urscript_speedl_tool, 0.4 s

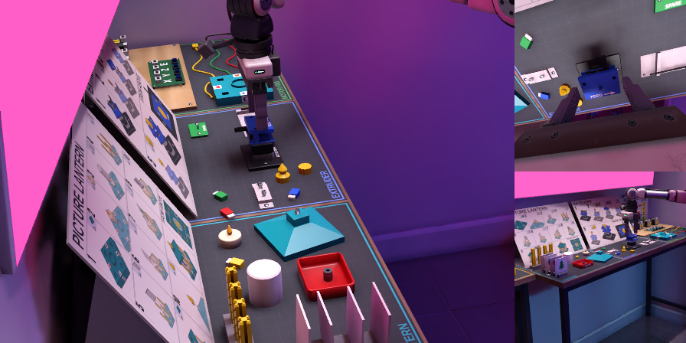R -43 672 1442, 0 100 0, -17 0 98, 72. Camera 763, -3 48 88, 100 7 0

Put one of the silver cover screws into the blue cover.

speedl(in_tool([0.002, -0.010, -0.048, 0.00, 0.00, -0.84]), a=5)
rq_move(181)
